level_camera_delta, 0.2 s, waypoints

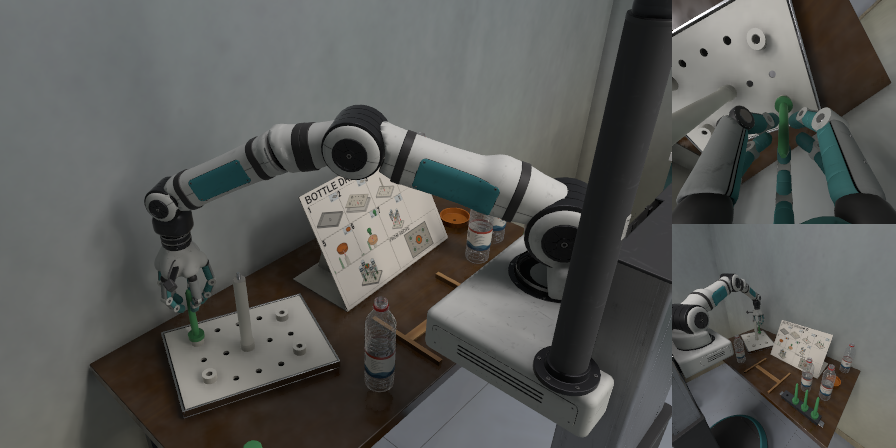R -332 853 1023, 1 100 0, -61 0 79, 31, tips 0 -23 146, 22 -7 147, 14 19 146, -14 19 147, -23 -7 147. Base. Camera 997, -1 54 84, 100 2 0

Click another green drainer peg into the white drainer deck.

R499472500500500500501t500500500i501500500m500500500r500500500l500500500 B500500500
